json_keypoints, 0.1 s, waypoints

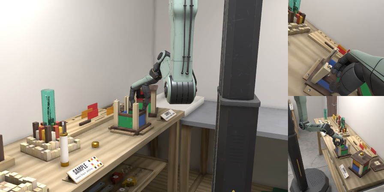R 288 -321 101, 1 -1 -100, 96 -28 1, 23, tips 20 35 149, 31 77 150, 8 77 150, -13 48 79. Base. Camera -4 1083 467, 19 -96 -21, -98 -19 1
{"arm": {"points": [286.7, -319.2, 221.1, 267.0, -314.8, 100.9, 308.2, -326.8, 101.4], "thumb": [19.5, 35.1, 148.7], "index": [30.8, 77.0, 150.1], "middle": [8.4, 77.1, 149.8], "ring": [-13.2, 48.3, 79.3]}, "base": [0.0, 0.0, 0.000]}

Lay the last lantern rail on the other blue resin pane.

{"arm": {"points": [287.5, -321.3, 268.3, 268.4, -315.5, 148.0, 310.6, -327.7, 148.7], "thumb": [19.7, 35.2, 148.7], "index": [30.8, 77.3, 150.0], "middle": [8.4, 77.2, 149.8], "ring": [-13.3, 48.9, 79.0]}, "base": [0.6, 0.0, 0.000]}
